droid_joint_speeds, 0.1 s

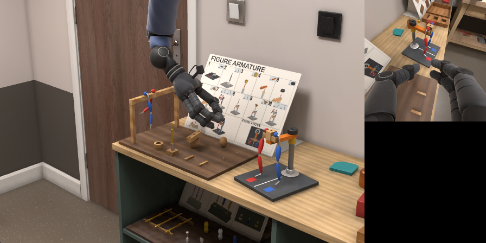R joints 91 48 -140 99 -84 -38 -33, 626 -678 182, 5 -76 -65, -99 -11 5, 24, tips 0 -24 176, 15 23 178, -15 22 178. Torso joints 921. Base. Camera -822 -1634 825, 75 56 -35, 60 -80 -1

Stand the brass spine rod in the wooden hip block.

[0.00, -0.08, -0.03, 0.53, 0.02, -0.39, -0.38, 0.84, 0.000, 0.000, 0.000, 0.000, 0.000, 0.000, 0.000, 0.000, 0.000, 0.032, 0.000, 0.000, 0.00]
